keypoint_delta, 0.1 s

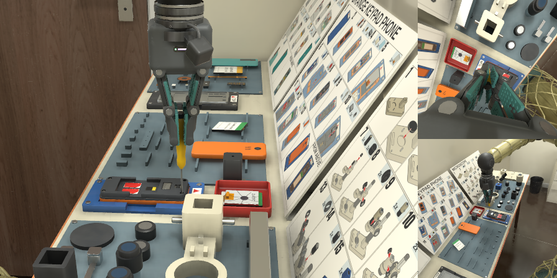R -40 280 700, -1 100 0, -100 -1 -10, 6. Base. Camera 404, 0 39 92, 100 0 0

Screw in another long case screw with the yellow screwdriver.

R500502499494501495507501506 B500500500
